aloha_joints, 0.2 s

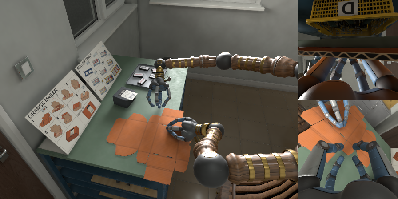R joints 40 71 -82 50 129 -86 4, 808 -209 889, -14 84 -53, 99 9 -13, 46, tips 0 -33 179, 32 0 178, 0 33 179, -33 0 178. L joints 19 87 -125 117 3 -77 71, 705 -69 844, 86 -24 -46, -12 77 -63, 2, tips 0 9 180, 10 -2 180, -1 -12 181, -12 -1 181. Torso joints 259. Base. Camera 616 713 1783, 20 -72 -67, -97 -25 -2
[0.327, 1.516, -2.180, 2.047, 0.052, -1.340, 1.240, 0.01, 0.000, 0.009, 0.180, 0.010, -0.002, 0.180, -0.001, -0.012, 0.181, -0.012, -0.001, 0.181, 0.692, 1.247, -1.438, 0.881, 2.257, -1.500, 0.070, 0.24, 0.000, -0.033, 0.179, 0.032, 0.000, 0.178, 0.000, 0.033, 0.179, -0.033, 0.000, 0.178, 0.259, 0.000, 0.000, 0.000]

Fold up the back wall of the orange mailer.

[0.306, 1.473, -2.231, 2.030, -0.095, -1.434, 1.260, 0.00, 0.000, 0.004, 0.177, 0.004, -0.001, 0.176, -0.001, -0.004, 0.176, -0.003, 0.000, 0.176, 0.665, 1.218, -1.406, 0.785, 2.319, -1.556, 0.129, 0.24, 0.000, -0.033, 0.179, 0.033, 0.000, 0.178, 0.000, 0.033, 0.179, -0.033, 0.000, 0.178, 0.258, 0.000, 0.000, 0.000]
